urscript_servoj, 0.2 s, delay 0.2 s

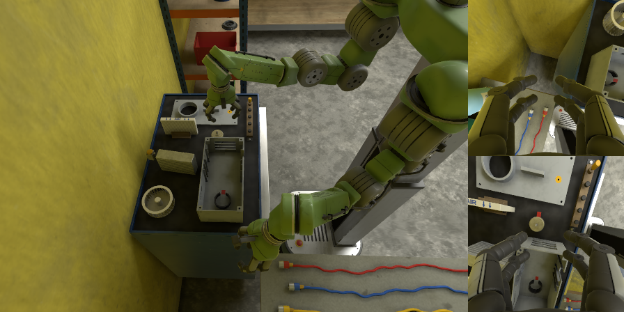R joints -17 7 92 16 107 153 -62, 543 -87 182, 2 -14 -99, -98 -20 0, 58, tips 18 -37 146, 18 37 147, -18 37 147, -18 -37 146. L joints 34 -28 87 72 136 139 -161, 462 411 185, 39 8 -92, 21 -98 0, 28, tips 18 22 147, 18 -22 147, -18 -22 147, -18 22 147. Torso joints 822. Base. Camera 466 593 926, 4 -55 -83, -100 -2 -3
servoj([-0.3018, 0.1136, 1.6017, 0.2755, 1.8661, 2.6677, -1.0812]) # right
rq_move(138) # right
set_thumb([0.018, -0.037, 0.146]) # right
set_index([0.018, 0.037, 0.147]) # right
set_middle([-0.018, 0.037, 0.147]) # right
set_ring([-0.018, -0.037, 0.146]) # right
servoj([0.5934, -0.4961, 1.5218, 1.2624, 2.3670, 2.4310, -2.8019]) # left
rq_move(198) # left
set_thumb([0.018, 0.022, 0.147]) # left
set_index([0.018, -0.022, 0.147]) # left
set_middle([-0.018, -0.022, 0.147]) # left
set_ring([-0.018, 0.022, 0.147]) # left
set_torso([0.822])
set_base([0.000, 0.000, 0.0000])

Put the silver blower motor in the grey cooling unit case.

servoj([-0.3018, 0.1013, 1.6165, 0.2762, 1.8630, 2.6705, -1.0840]) # right
rq_move(137) # right
set_index([0.018, 0.037, 0.146]) # right
set_middle([-0.018, 0.037, 0.146]) # right
servoj([0.5954, -0.5076, 1.5252, 1.2732, 2.3676, 2.4328, -2.8043]) # left
set_base([0.037, -0.008, -0.0314])
